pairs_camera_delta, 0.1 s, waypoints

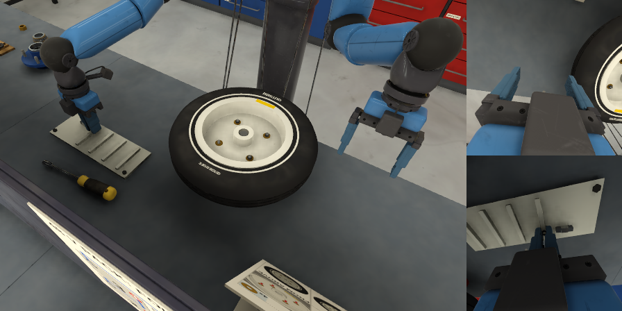R -391 -81 843, -3 64 77, -84 -43 33, 9. L 267 5 595, -16 78 61, -85 -42 32, 94. Base. Camera 638, 3 -63 -77

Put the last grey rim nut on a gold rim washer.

R: position x=+32 y=-36 z=-60 rotation rx=+0.3 ry=-10.8 rz=-13.1 grip=-9 | L: position x=+0 y=+1 z=+0 rotation rx=-0.6 ry=-0.1 rz=-0.2 grip=+1 | base forward=+0 left=+0 turn_left=+0.0
